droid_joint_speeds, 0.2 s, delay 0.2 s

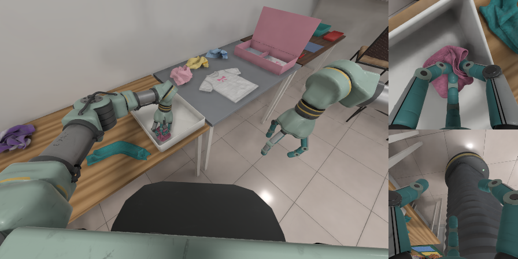R joints 90 62 -87 124 -113 106 26, 377 -259 1000, -10 14 -98, -99 -6 10, 89, tips 0 -53 147, 46 26 146, -46 26 147. L joints 74 18 -94 60 -138 114 138, 549 198 816, -22 23 -95, -65 69 32, 4, tips 0 17 147, 5 -4 145, -5 -4 146. Torso joints 397. Base. Head 3 52. Camera 102 2 1425, 62 3 -79, 5 -100 0

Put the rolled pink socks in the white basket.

[0.00, 0.00, 0.00, 0.00, 0.00, 0.00, 0.00, 0.37, 0.000, 0.000, 0.000, 0.000, 0.000, 0.000, 0.000, 0.000, 0.000, -0.01, 0.03, -0.03, 0.07, -0.03, 0.01, 0.04, 1.00, 0.000, 0.000, 0.000, 0.000, 0.000, 0.000, 0.000, 0.000, 0.000, 0.000, 0.000, 0.000, 0.00, 0.00, 0.00]
